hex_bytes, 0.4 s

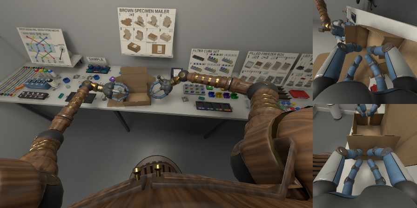R -30 666 562, -79 61 -5, 39 56 74, 29, tips 0 -24 179, 24 0 178, 0 25 179, -24 0 179. L -247 666 560, 94 35 2, -19 56 -80, 27, tips 0 21 175, 26 0 178, 0 -26 177, -11 0 172. Base. Head -8 56. Camera 764, 0 83 56, 100 0 0

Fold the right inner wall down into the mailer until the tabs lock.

80E8038EF72A74B80CDA88008008008008008008008008008008008007FD801800800800800D3080080080081080080C800800800800800800800800800800800
